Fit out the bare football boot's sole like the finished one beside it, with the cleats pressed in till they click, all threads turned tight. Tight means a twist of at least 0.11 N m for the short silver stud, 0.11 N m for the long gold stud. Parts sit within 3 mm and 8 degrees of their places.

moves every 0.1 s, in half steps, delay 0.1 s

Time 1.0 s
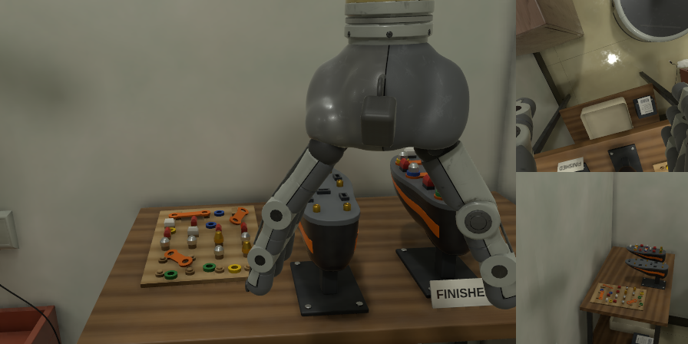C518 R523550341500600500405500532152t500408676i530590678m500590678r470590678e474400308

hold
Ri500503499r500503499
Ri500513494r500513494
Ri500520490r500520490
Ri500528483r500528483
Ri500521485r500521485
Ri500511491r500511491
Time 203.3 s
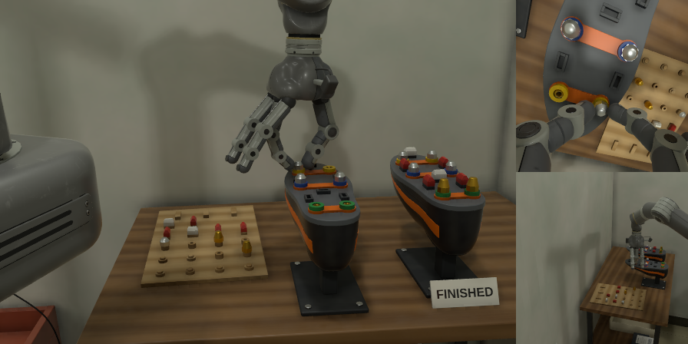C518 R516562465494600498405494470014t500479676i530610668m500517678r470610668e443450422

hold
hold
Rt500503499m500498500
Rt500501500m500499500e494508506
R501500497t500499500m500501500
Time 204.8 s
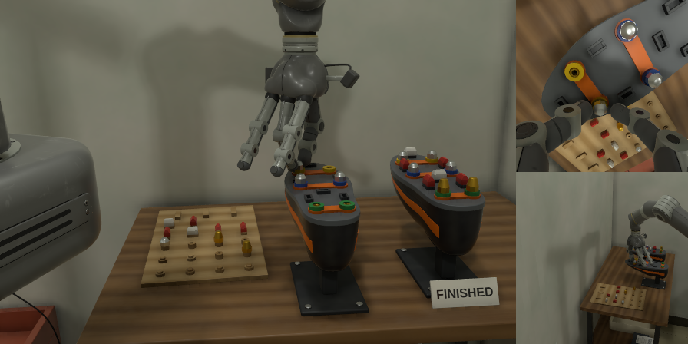C518 R516561464499600493473493404021t500476676i530621661m500521678r470623659e446446419

R500498500498392501500i500505496r500503497
R500498500498392501500
R500500500501394502500i500502498r500501499
R500500500501394502500r500503497
R502500499500392500500r500503497
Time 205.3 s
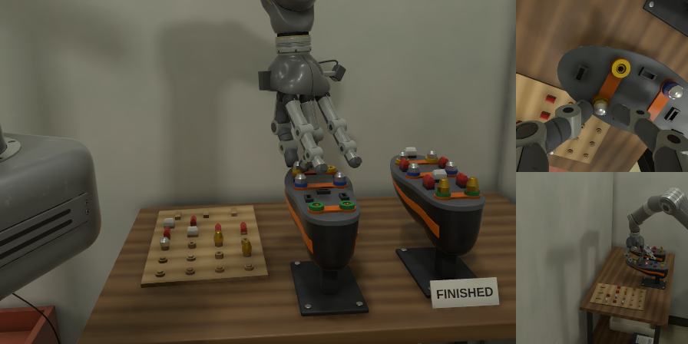C518 R516561464504600494561493421021t500476676i530622659m500521678r470622660e452438413

R500500500500392500500i500503497r500504496
R500498500500394500500r500503497
R500498500500394500500r500503497
R499500498501392502500
R500500500501392502500
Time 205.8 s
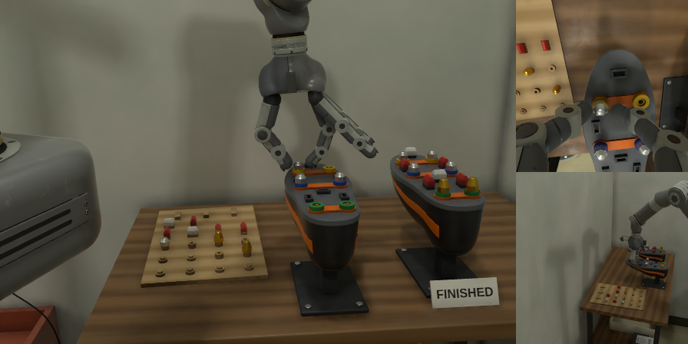C518 R516561464507600501597493523021t500476676i530622659m500521678r470619662e461432404

R501500497498392501500r500503497
R500498500498392501500
R500500500501392502500r500503497
R500500500501394502500r500503497
R502500499500396500500
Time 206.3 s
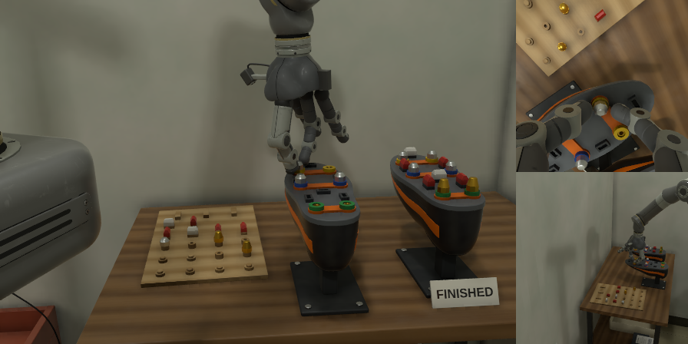C518 R516561465502600506529494595021t500476676i530622659m500521678r470616664e473429396

R500500500500398500500
R500500500498398501500r500506495
R502500499499402503500r500506495
R500500500501416502500
R500502500500436500500r500505496
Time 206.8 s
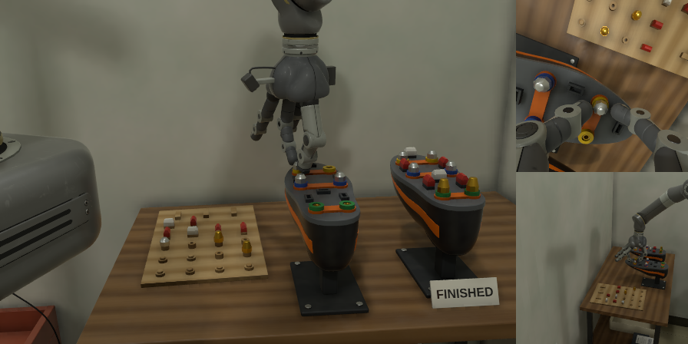C518 R516561464497600505449494586021t500476676i530622659m500521678r470618663e484432391

R498504501497466499500r500505496
R498508501497490499500r500505496
R500508500r500504496
Rt500506500i500502498m500495500
R500502500
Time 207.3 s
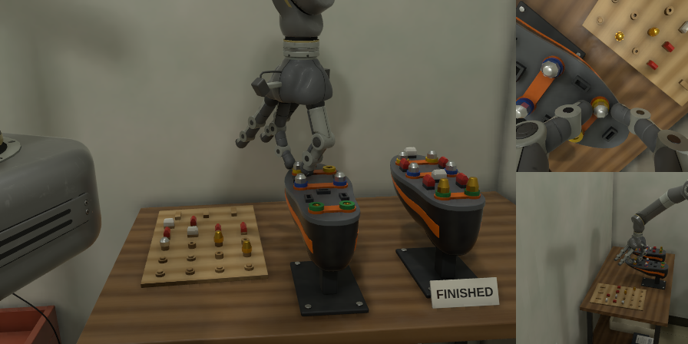C518 R516563464497600503437495577017t500478676i530622660m500519678r470621660e486433391

Rt500506500m500495500
Rt500500499i500503497m500499500
Rt500506497i500502498m500492497r500503498
Ri500501499r500501499
Rt500507498i500501499m500492497
Rt500507498i500500499m500492497r500498502
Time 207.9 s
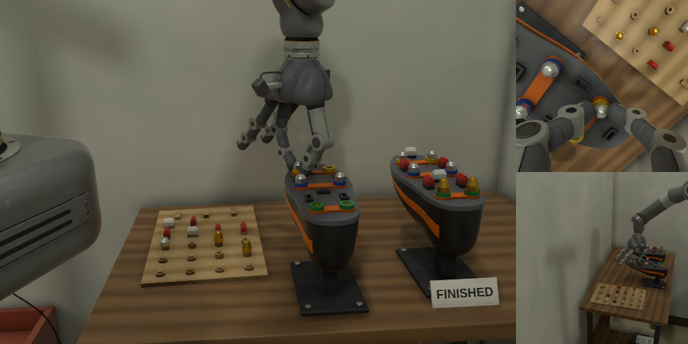C518 R516563464497600503437495578013t500480676i530619662m500516678r470621660e486433391

Rt500508498i500500499m500490497r500496504
Rt500509497i500501499m500489496
Ri500502498m500488496r500498502
R498500501500504500500t500510497i500503498m500487495
R498500501500520500500
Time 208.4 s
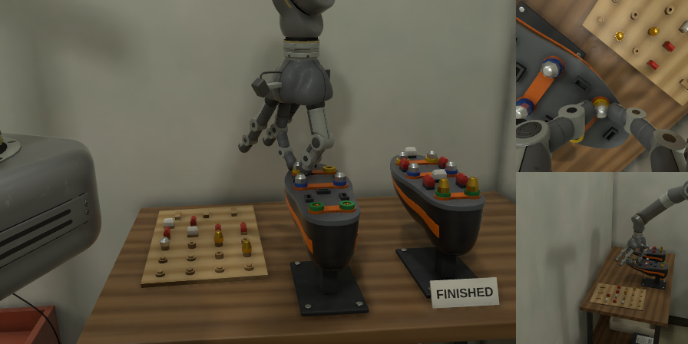C518 R516563464497600503438496578012t500480676i530614666m500516678r470617663e485433391

R500500500500540500500t500512496i500503498m500485494r500499500
R500500500502558499500
R498500501502568499500t500513495i500499500m500483493r500497502
R498500501500570500500m500482492r500493505
R500500500500570500500t500514494i500498502m500481491r500492505
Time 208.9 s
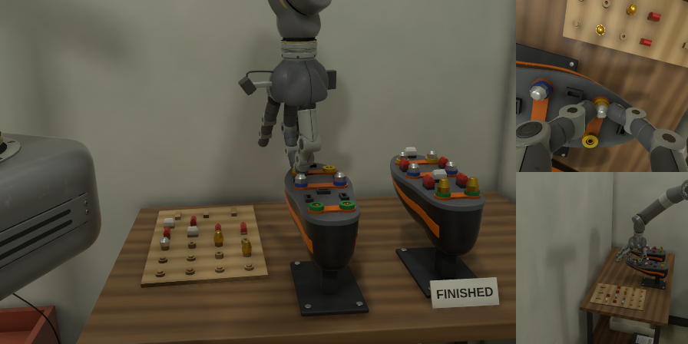C518 R516563464499600505486495599011t500481676i530615665m500516678r470614665e480431394

R500500500500566500500t500515494i500494504m500479491
R498500501500564500500r500496503
R501500502500562500500t500516494i500496503m500477490r500497502
R501500502500558500500t500517493i500495503m500476489r500497502
R500500500499556498500
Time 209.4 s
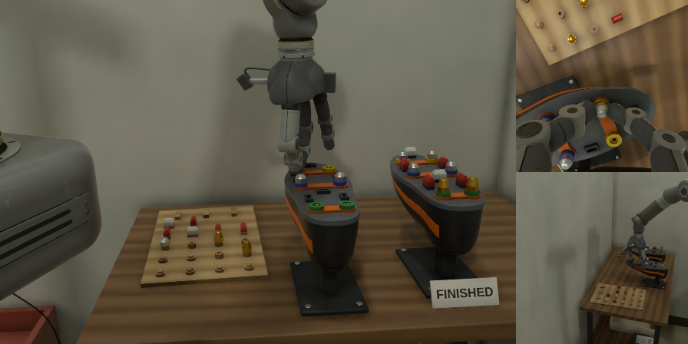C518 R516563464502600504545496589011t500481676i530609669m500515678r470606671e473431398

R500500500499554498500t500518492i500497501m500474488r500497501
R500500500500552500500t500519492i500497502m500473487r500497502
R501500502500550500500t500520491i500496502m500472486r500497502
R501500502500546500500
R500500500500544500500t500521491i500496502m500470485r500497501
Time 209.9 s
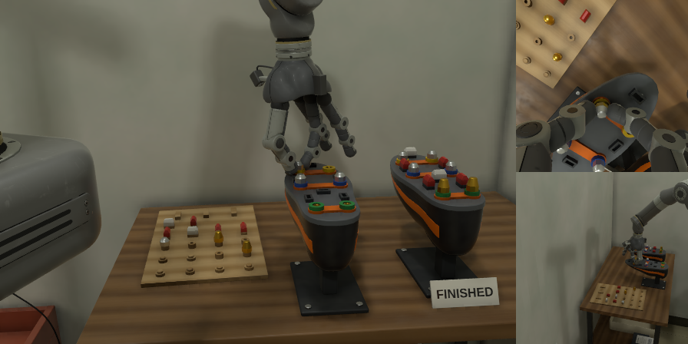C518 R516563464504600502583496555011t500481676i530602673m500516678r470602673e468431401

R500500500499542498500
R501500502499542498500t500523490i500497502m500468483r500497501
R501500502500538500500
R501500502502532499500t500524489i500497501m500466482r500497502
R501500502502520499500t500525488m500465481r500497502
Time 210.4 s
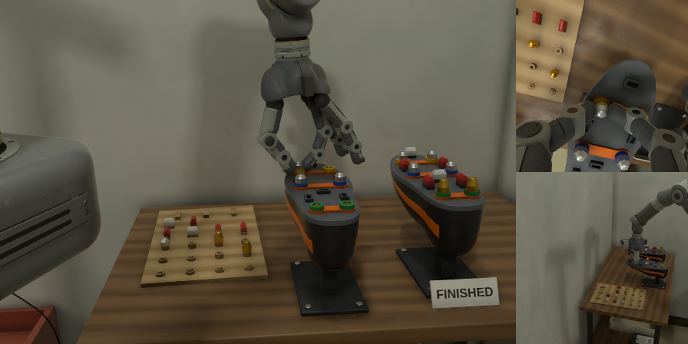C518 R516563464505600501596495526011t500481676i530598675m500516678r470598674e464432404

Ri500497501r500497502
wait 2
Rt500518493m500475488
Rt500505498m500492497
Rt500499500i500501500m500501500r500501500
Rt500498500m500502500
Rt500497500m500503500
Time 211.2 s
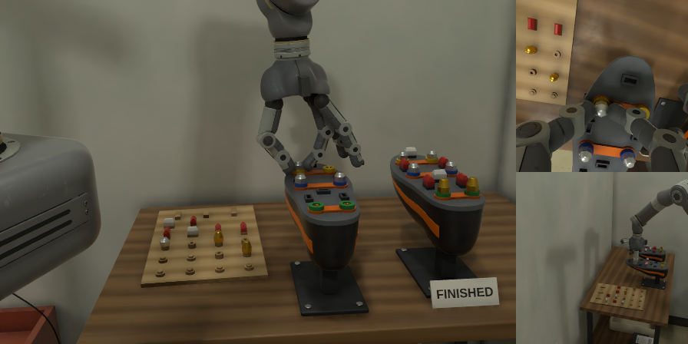C518 R516563464505600501597495522016t500479676i530597675m500518678r470597676e463432404

Rt500497500m500504500
hold
Rm500502500
Ri500512493m500501500r500512493
Ri500517490m500501500r500519488
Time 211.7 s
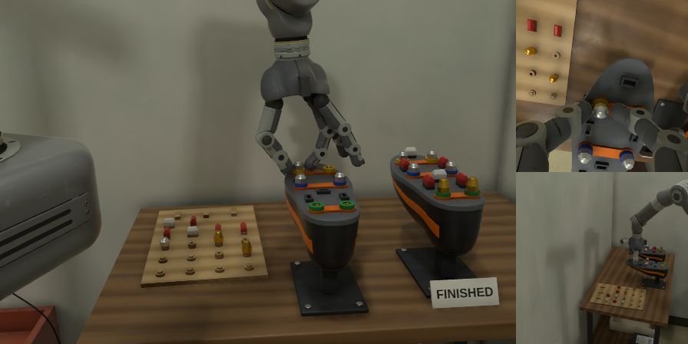C518 R516563465505600501597495523022t500476676i530597675m500521678r470597676e463432404

R500496500i500520487r500520487
R500480500i500516489r500515489
R496466500500496500500i500511491r500510492
R481470499500480500500r500507494
R463486500498458501500i500503497
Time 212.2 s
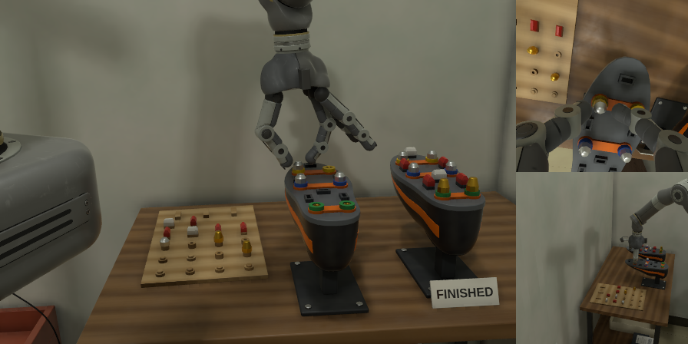C518 R515558464505600502596495529023t500476676i530622659m500522678r470622659e462429401

R446510503498434501500i500502498
R432528502500418500500
R425536502500410500500
R423536503500408500500
R422538506500408500500
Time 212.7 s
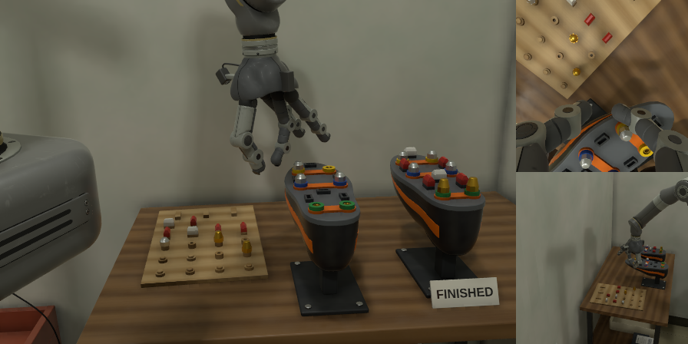C518 R498563465503600504556495583023t500476676i530624657m500522678r470624657e462427399

R424538505501408502500
R423536503501408502500
R423536503501408502500
R421538504501408502500
R423538503501410502500
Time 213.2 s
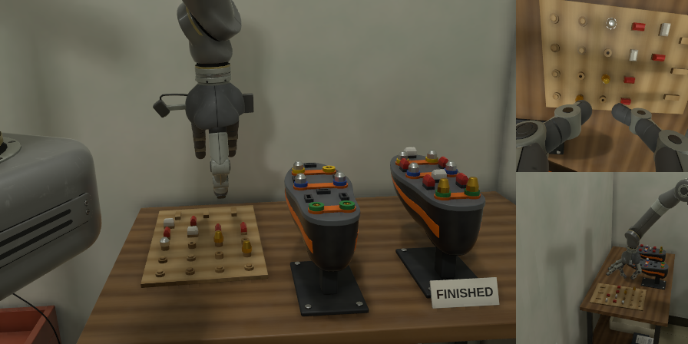C518 R477574466499600505470495595023t500476676i530624657m500522678r470624657e466430401

R424536505501410502500
R426536504500410500500
R433532504500420500500
R445530504501434502500
R469532502501460502500
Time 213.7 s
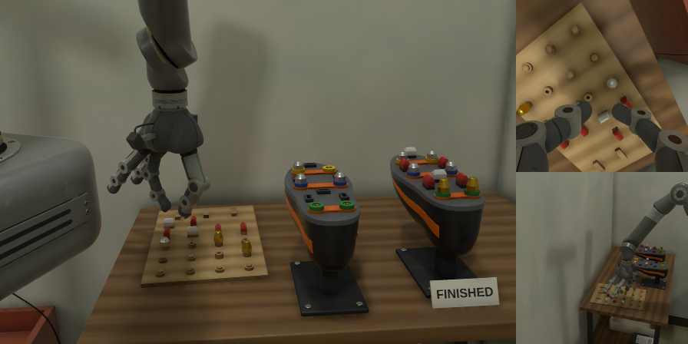C518 R457583467495600502410494543023t500476676i530624657m500522678r470624657e468437407

R488530500500486500500
R497518499
hold
hold
hold
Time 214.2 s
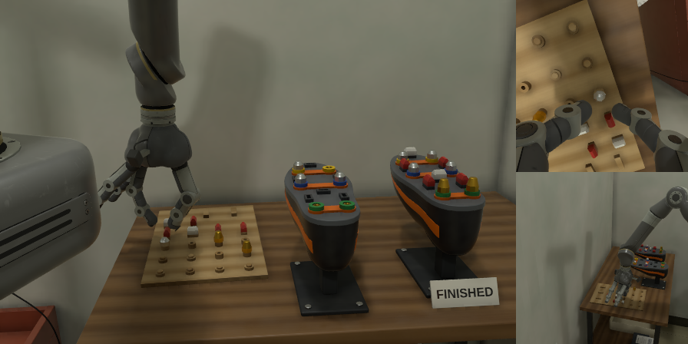C518 R454588467495600502405494531023t500476676i530624657m500522678r470624657e468439409

R499512498499500503500
R498526497
R500536496
R499536498
R500528500
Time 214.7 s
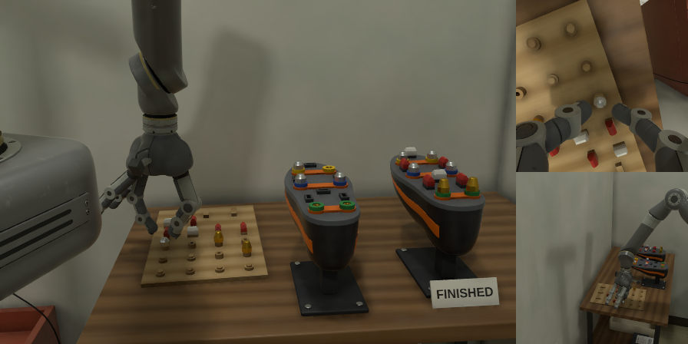C518 R453595467493600501405493531023t500476676i530624657m500522678r470624657e469444412

R503520501
R502510499
hold
hold
Rt500505500m500496500
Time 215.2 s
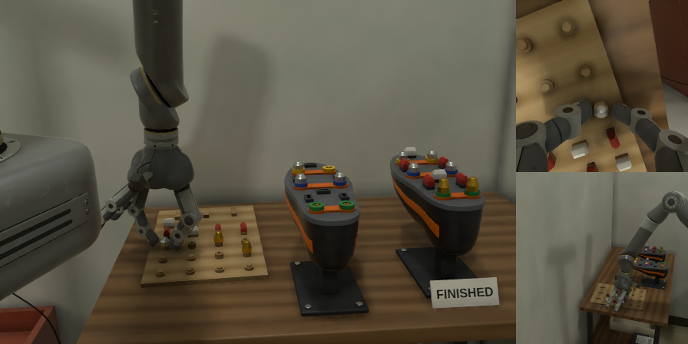C518 R454598467493600501405493531023t500476676i530624657m500522678r470624657e469446413

Rt500506500m500495500
Rt500506500m500495500
Rt500506500m500495500
Rt500502499m500498499
Rt500503498i500497503m500495498r500496503
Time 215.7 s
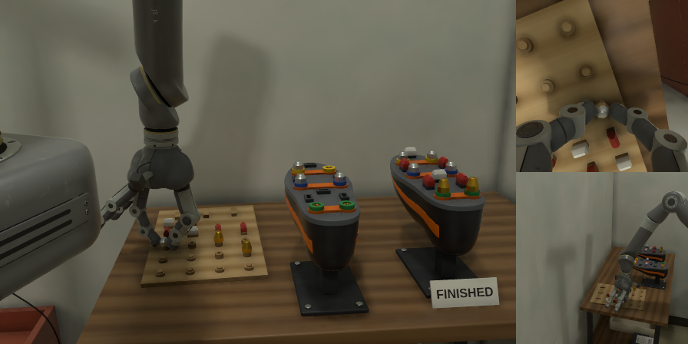C518 R454598467493600501405493531014t500481677i530624657m500518678r470624657e469446413

Ri500495504r500493506
Rt500505498i500494505m500494498r500492506
Ri500493506r500493505
Rt500504499i500494504r500493505
Ri500493505
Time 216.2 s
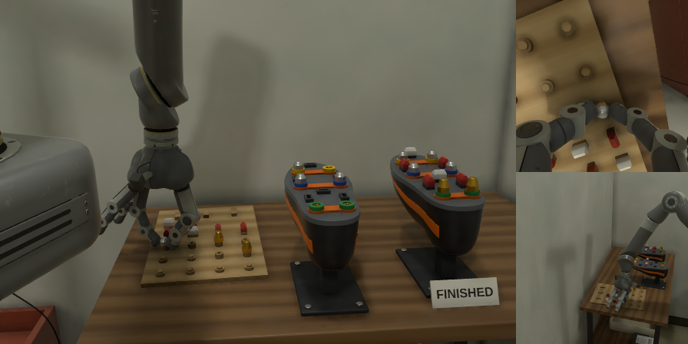C518 R454598467493600501405493531013t500481676i530616664m500518678r470614665e469446413

R498496501
R500480500
R503462501500498500500
R519446501500492500500
R540438498500484500500
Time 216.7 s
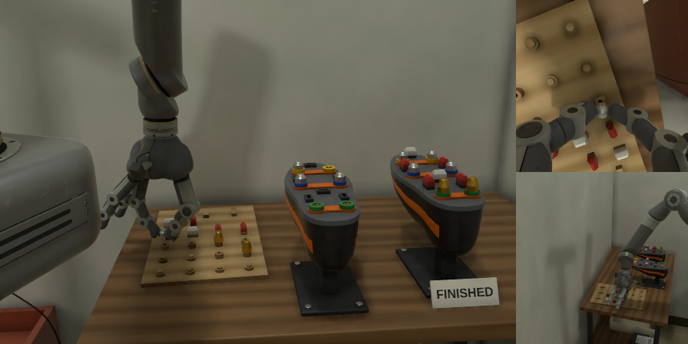C518 R456589467494600501404493527013t500481676i530611667m500518678r470611667e470441409

R568428498501476502500
R589422497501468502500
R600420498500462500500
R600420498498462501500
R600420498498462501500
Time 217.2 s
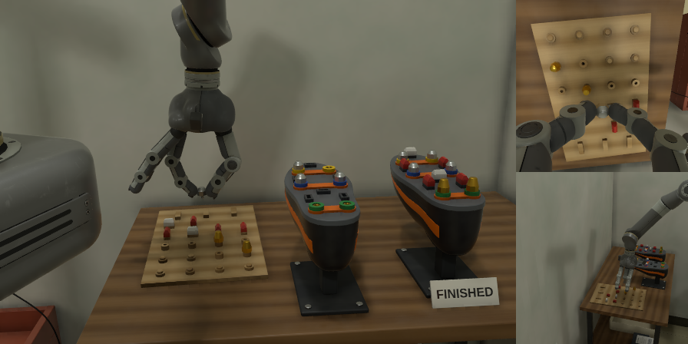C518 R478569466493600500400493499013t500481676i530611667m500518678r470611667e483433394

R603422498500462500500
R607434498500462500500
R615450499499462498500
R622474499499462498500
R625494497500464500500
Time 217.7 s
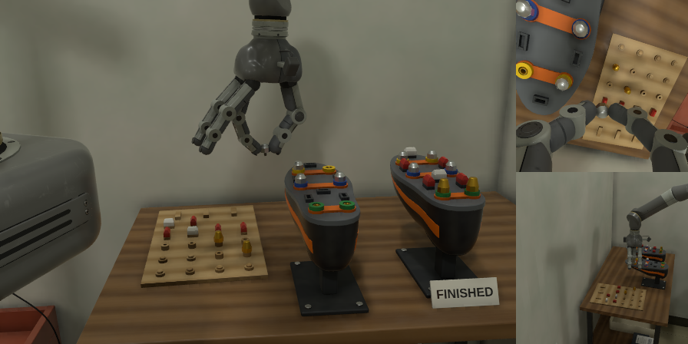C518 R509553465493600498408493462013t500481676i530611667m500518678r470611667e493434384

R615506496500466500500
R597512497499472498500
R555524499499484498500
R519532501
R503522501
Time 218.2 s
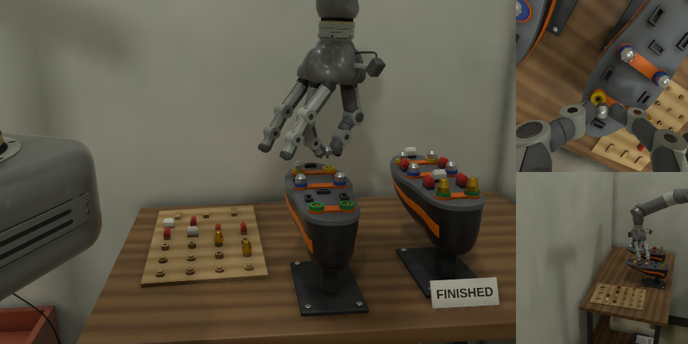C518 R530559465494600496417492444013t500481676i530611667m500518678r470611667e502444386

hold
hold
hold
R498506501502500499500
R499514503
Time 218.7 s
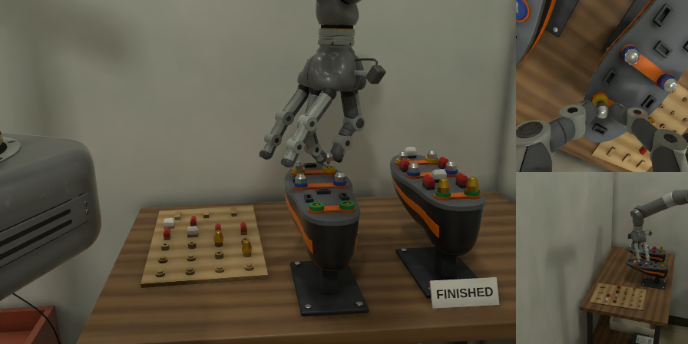C518 R529560465494600496417493444013t500481676i530611667m500518678r470611667e502444386

R499514503
R500512500
hold
hold
hold
R497502499500526500500
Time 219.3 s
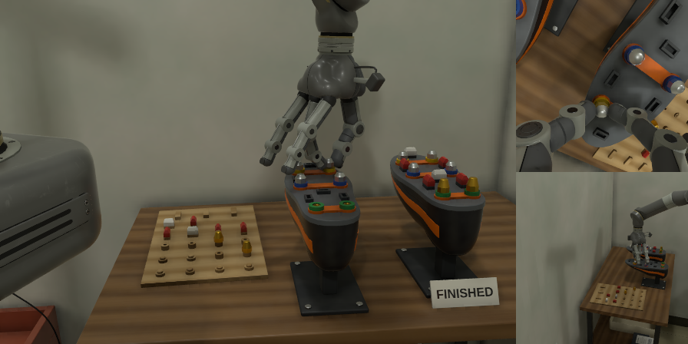C518 R530562465495600497417494445013t500481676i530611667m500517678r470611667e503445386

R497502499500556500500
R497500499500582500500
R497500499500598500500
R497502499500602500500
R497500499500602500500
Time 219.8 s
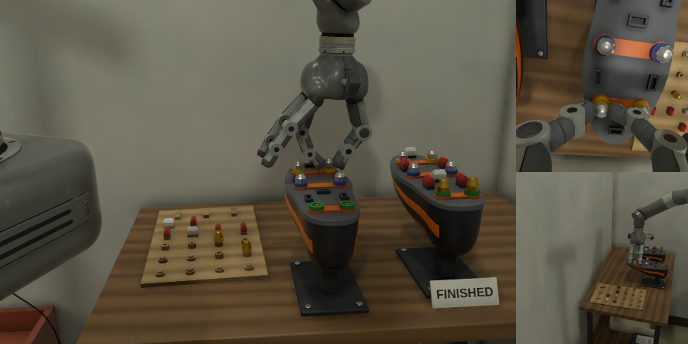C518 R530562465494600501401494508013t500481676i530611667m500517678r470611667e499442387

R497500499501604502500
R496502500501604502500
R498500501500602500500
R497500502500604500500
R497500502500604500500
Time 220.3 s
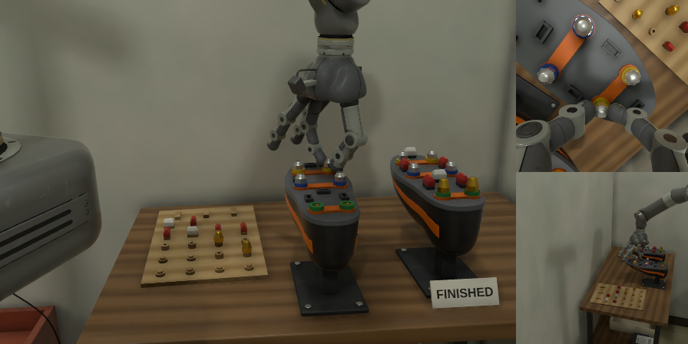C518 R530562465497600506452494587013t500480676i530611667m500517678r470611667e491437390

R498500501500602500500
R498500501500602500500
R498500501502604499500
R498500501502604499500
R498500501500606500500
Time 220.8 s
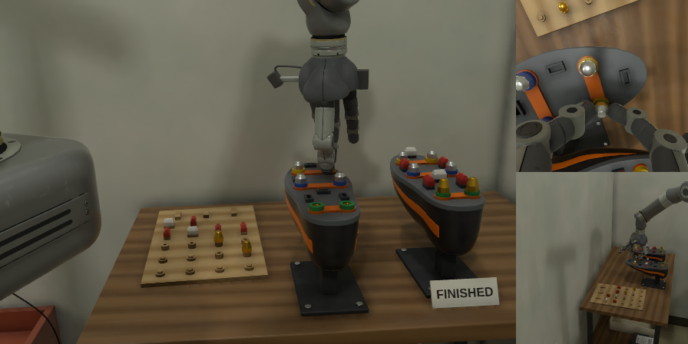C518 R529562465504600506555493583013t500481676i530611667m500517678r470611667e480434397

R499500503500608500500
R499500503500606500500
R500500500500606500500
R500502500500608500500
R500500500500608500500
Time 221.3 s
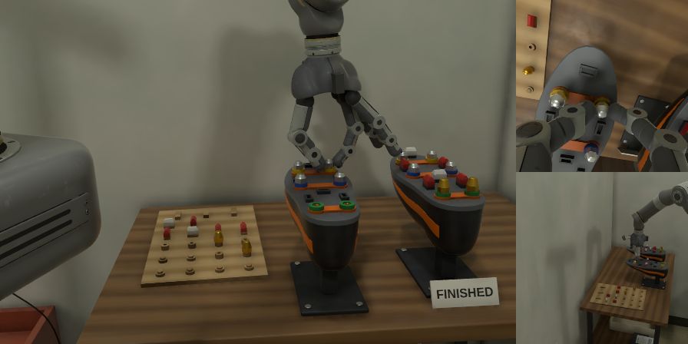C518 R529562465506600500600494505013t500481676i530611667m500517678r470611667e469437406

R500500500500608500500
R500500500499608498500
R500500500499606498500
R500500500500606500500e483524523
R500502500500608500500
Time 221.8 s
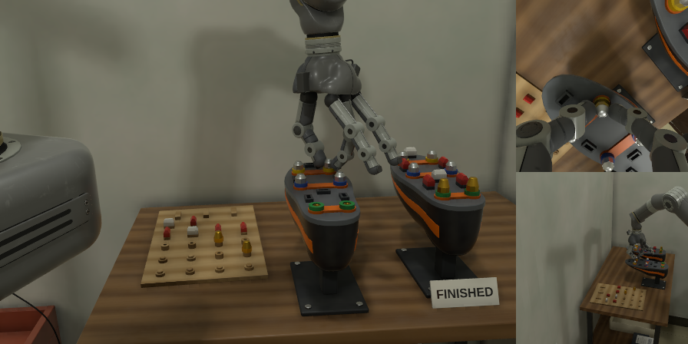C518 R529562465504600495555493417013t500481676i530611667m500517678r470611667e462443414

R501500497500608500500
R499500498500606500500
R499502498500606500500
R499500498500608500500
R499500498500598500500
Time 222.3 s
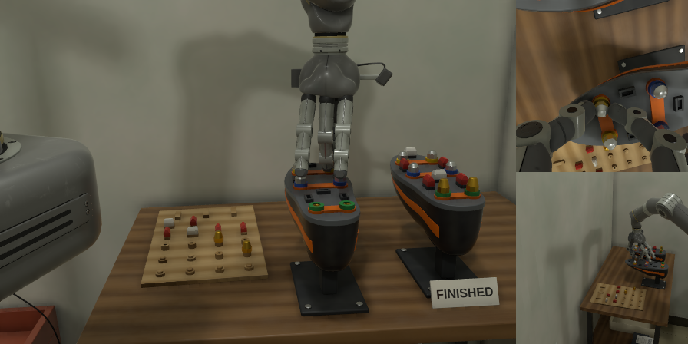C518 R529562465497600494457494410013t500480676i530611667m500517678r470611667e457450420

R499500498500582500500
R499500498500556500500
R497500499500526500500
R497500499
hold
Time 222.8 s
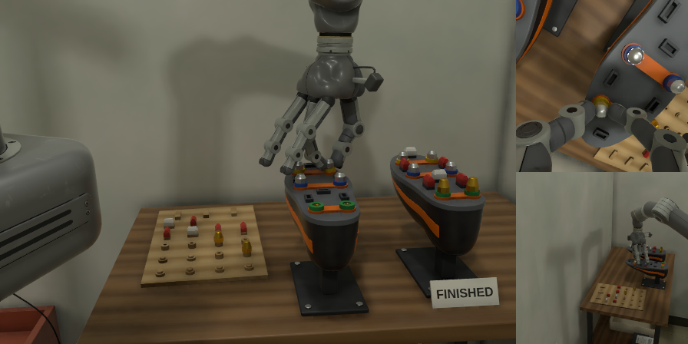C518 R529562465495600497416494446013t500480676i530611667m500517678r470611667e454453422

hold
hold
hold
hold
hold
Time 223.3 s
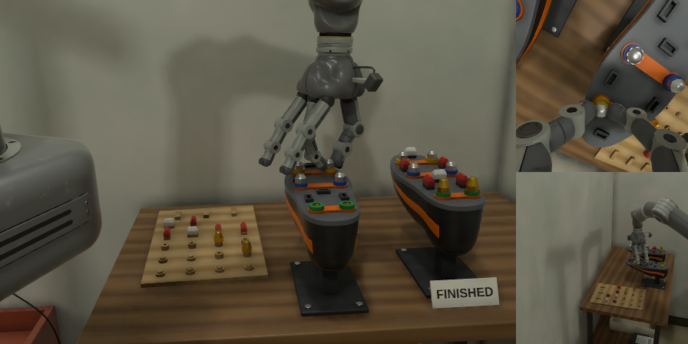C518 R529562465495600497416494446013t500480676i530611667m500517678r470611667e454453422

hold
hold
hold
Rt500504499i500499501m500497499
Rt500501500i500499500m500499500
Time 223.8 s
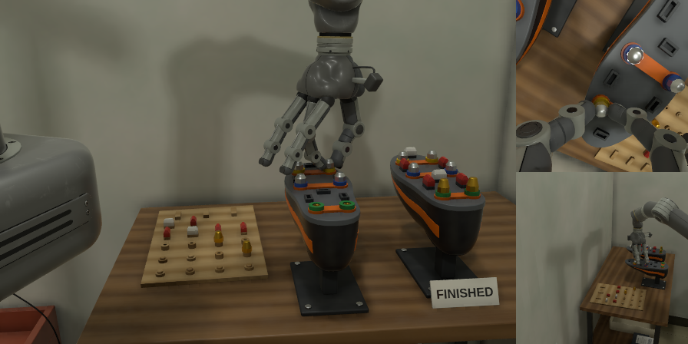C518 R529562465495600497416494446013t500480676i530611667m500517678r470611667e454453422

Rt500499500i500500499m500501500
Rt500498500i500501499m500502500
Rt500497500m500504500
Rm500503500
hold
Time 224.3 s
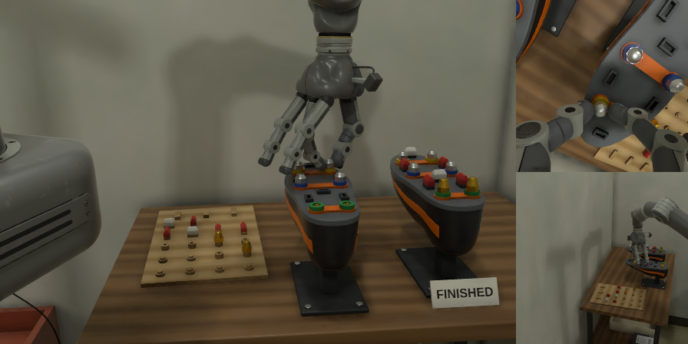C518 R529562465495600497416494446019t500477677i530612666m500519678r470611667e454453422

hold
R502498499t500499499i500504497r500505497
R502496499t500500499i500508495r500509494
R500494500500494500500i500508494r500510493
R500494500500470500500i500508494r500507494
R500498500500442500500r500504496
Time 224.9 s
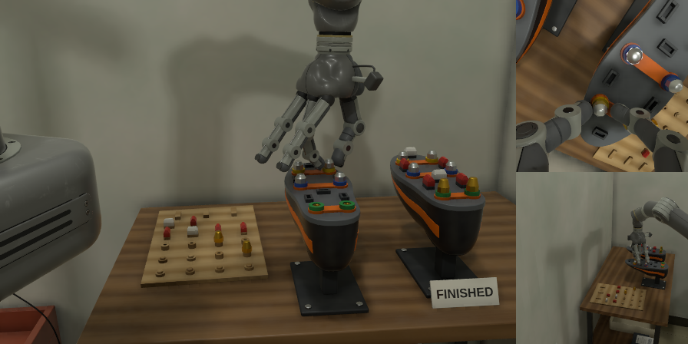C518 R529561465495600496419494442021t500476676i530619661m500520678r470621661e455452421

R500500500500416500500i500504497r500504496
R502500499500400500500r500505496
R500500500500394500500r500503497
R500498500500392500500r500504496
R499498498500392500500r500502498
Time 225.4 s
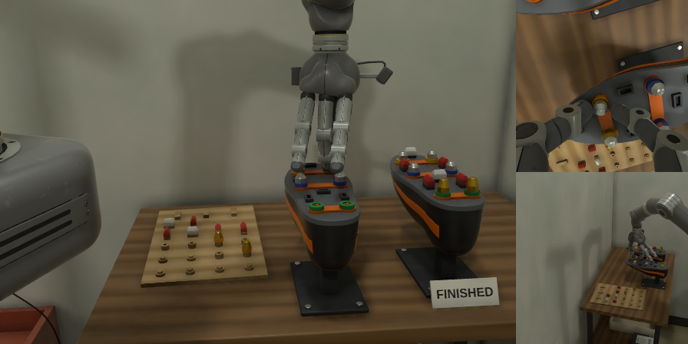C518 R529561465500600494493494400021t500476676i530625657m500521678r470623658e459446416

R499500498500392500500
R500500500500394500500
R500500500500394500500
R500500500500394500500
R500498500500392500500
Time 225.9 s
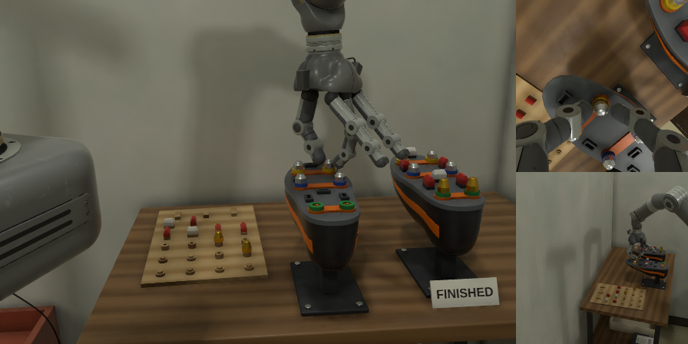C518 R529561465505600497582494444021t500476676i530624657m500521678r470625656e465439409

R500498500500392500500
R500500500500394500500
R501500497500394500500
R502500499500392500500
R500498500500392500500
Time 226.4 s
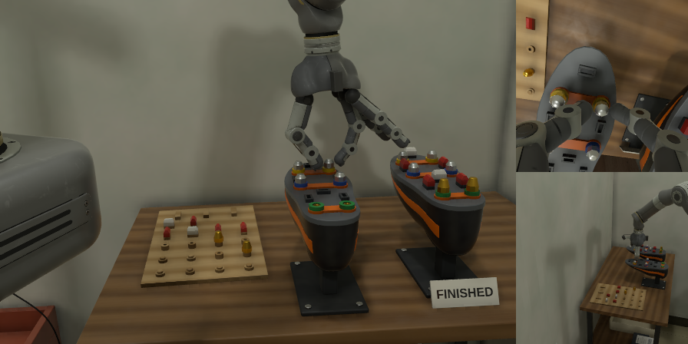C518 R530561465506600503590493542021t500476676i530624657m500521678r470625656e475434401

R500500500500394500500
R500500500500396500500
R500500500500398500500
R500500500498398501500
R499500498498398501500
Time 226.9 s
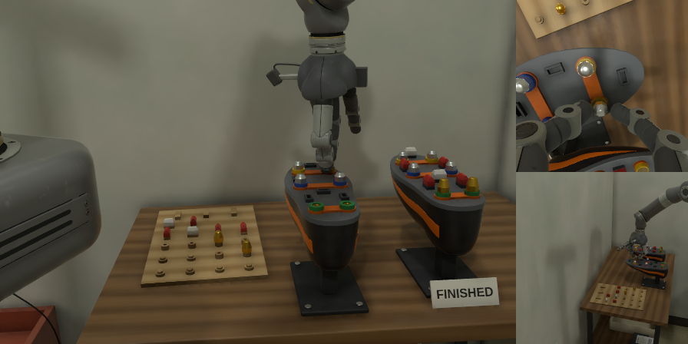C518 R529561465502600507512493599021t500476676i530624657m500521678r470625656e486435393

R502500499501398502500
R502500499501398502500
R500500500500398500500
R498500501500398500500
R500500500500398500500
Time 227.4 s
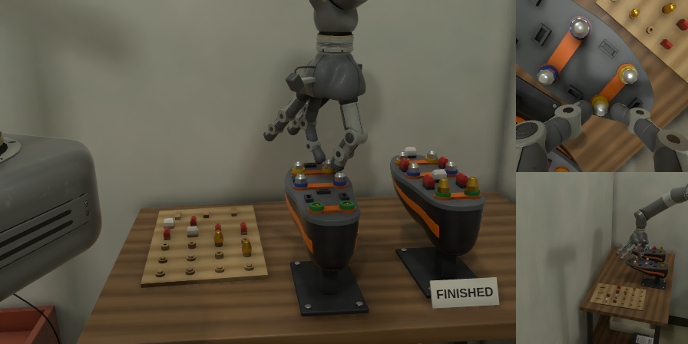C518 R529561465495600504424493564021t500476676i530624657m500521678r470625656e495439388

R502500499500398500500
R500502500500398500500
R498504501500398500500
R500504500499406498500t500505500m500495500
R500502500499422498500
